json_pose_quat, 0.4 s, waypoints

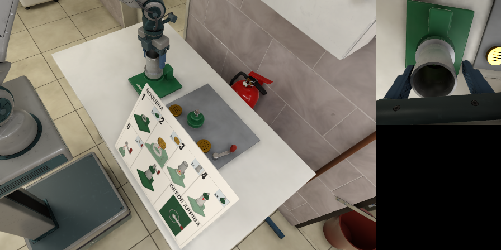R 586 32 155, 0 -1 -100, 22 -98 1, 72. Base. Camera 219 -567 841, 37 37 -85, 80 -60 9
{"arm": {"position": [0.586, 0.032, 0.155], "rotation": [0.003, 0.994, 0.110, -0.001], "gripper": 0.072}, "base": [0.000, 0.000, 0.000]}

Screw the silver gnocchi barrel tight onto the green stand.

{"arm": {"position": [0.586, 0.033, 0.156], "rotation": [0.005, 0.950, 0.312, -0.003]}, "base": [0.000, 0.000, 0.001]}
